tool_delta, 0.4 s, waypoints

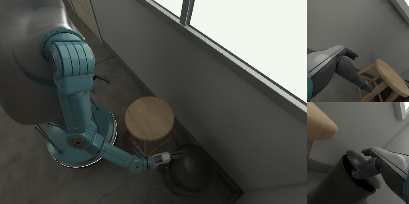R 102 906 213, 47 87 12, 86 -48 14, 83, tips 17 38 123, 25 133 108, 4 140 114. L -324 813 639, 77 25 -59, -60 -6 -80, 96, tips 15 12 123, 21 -106 124, 4 -106 125. Camera 1292, 1 84 54, 100 -1 0

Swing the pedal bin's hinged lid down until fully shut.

R504475525500499500507t501493499i500500500m500500500 L500500500500500500500
